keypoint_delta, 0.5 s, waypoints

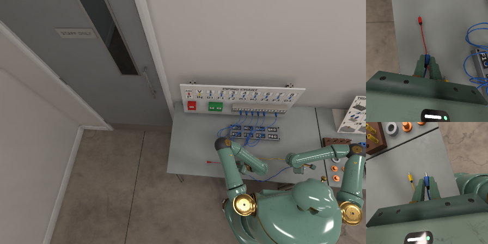R 651 1422 276, 54 84 -4, -18 7 -98, 13. L 234 1438 311, -60 75 29, 43 0 90, 13. Base. Camera 1520, -8 91 40, 100 8 0

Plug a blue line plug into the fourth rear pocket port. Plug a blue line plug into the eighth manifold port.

R521422579404533524398535552 L576465549548499542544499577 B500500500
